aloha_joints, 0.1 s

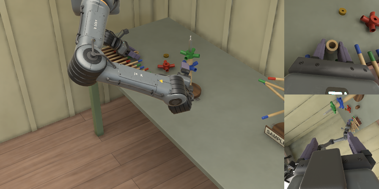R joints -35 72 7 105 -47 57 126, 309 -307 332, 11 98 -18, -33 -14 -93, 94. L joints -33 49 -61 86 62 -8 -121, 139 397 20, 77 15 -62, 19 -98 0, 38. Torso joints 538. Base. Camera 167 -1527 1156, 0 80 -59, 100 -2 -3
[-0.579, 0.859, -1.069, 1.502, 1.086, -0.143, -2.113, 0.41, -0.614, 1.263, 0.124, 1.835, -0.813, 0.992, 2.196, 1.00, 0.538, 0.000, 0.000, 0.000]

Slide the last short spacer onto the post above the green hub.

[-0.579, 0.860, -1.069, 1.503, 1.085, -0.144, -2.114, 0.00, -0.615, 1.264, 0.125, 1.835, -0.814, 0.992, 2.196, 1.00, 0.538, 0.000, 0.000, 0.000]
